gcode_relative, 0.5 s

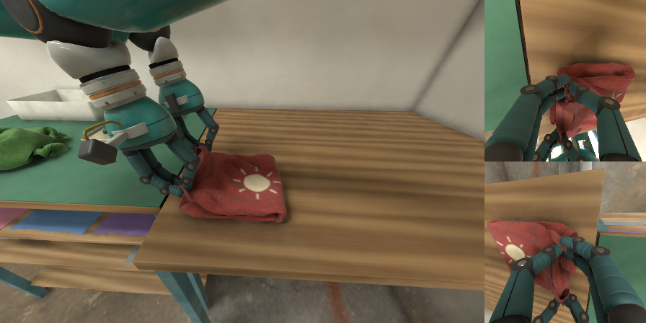R 391 138 57, 2 -26 -97, -6 96 -26, 0, tips 0 -11 145, 12 1 145, -12 2 147. L 520 136 57, 1 -26 -97, 5 -96 26, 0, tips 0 11 144, 12 -1 146, -12 -3 146. Base. Head 6 36. Camera 196 8 255, 81 8 -58, 10 -100 0

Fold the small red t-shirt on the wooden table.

T1 G91 G1 X0.0 Y-0.1 Z5.0 A0.7 B0.0 C-0.2 S0.0
T2 G91 G1 X0.0 Y0.9 Z5.0 A0.8 B0.0 C0.0 S0.0
